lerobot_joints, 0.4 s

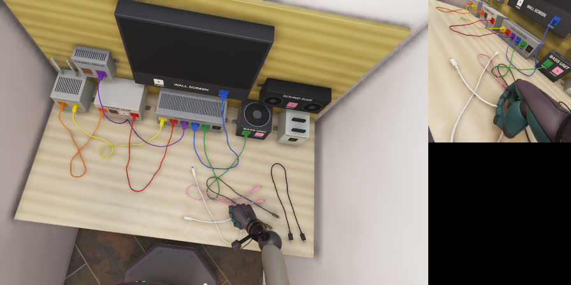R joints 93 66 56 108 -21 30 -61, 404 -213 8, -7 18 -98, 90 43 2, 0, tips 17 38 107, 19 51 108, 7 45 62, -10 43 56, -22 42 51. Torso joints 621. Base. Camera 311 -27 1158, 33 -6 -94, 11 -99 11
{"j1.pos": 92.8, "j2.pos": 65.9, "j3.pos": 56.2, "j4.pos": 107.5, "j5.pos": -21.2, "j6.pos": 30.4, "j7.pos": -61.1, "grip.pos": 0, "thumb_x.pos": 17.3, "thumb_y.pos": 38.2, "thumb_z.pos": 106.8, "index_x.pos": 19.1, "index_y.pos": 51.4, "index_z.pos": 108.4, "middle_x.pos": 6.6, "middle_y.pos": 44.9, "middle_z.pos": 62.3, "ring_x.pos": -9.9, "ring_y.pos": 43.4, "ring_z.pos": 55.5, "little_x.pos": -21.8, "little_y.pos": 41.6, "little_z.pos": 50.9, "t1.pos": 620.6, "forward.pos": 0.0, "left.pos": 0.0, "turn_left.pos": 0.0}

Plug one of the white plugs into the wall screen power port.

{"j1.pos": 92.9, "j2.pos": 67.0, "j3.pos": 55.8, "j4.pos": 106.2, "j5.pos": -21.5, "j6.pos": 31.1, "j7.pos": -62.0, "grip.pos": 0, "thumb_x.pos": 18.4, "thumb_y.pos": 47.5, "thumb_z.pos": 101.7, "index_x.pos": 21.2, "index_y.pos": 42.3, "index_z.pos": 102.2, "middle_x.pos": 6.6, "middle_y.pos": 44.9, "middle_z.pos": 62.3, "ring_x.pos": -10.1, "ring_y.pos": 42.9, "ring_z.pos": 55.6, "little_x.pos": -21.5, "little_y.pos": 41.6, "little_z.pos": 51.0, "t1.pos": 620.6, "forward.pos": 0.2, "left.pos": 0.0, "turn_left.pos": 0.0}
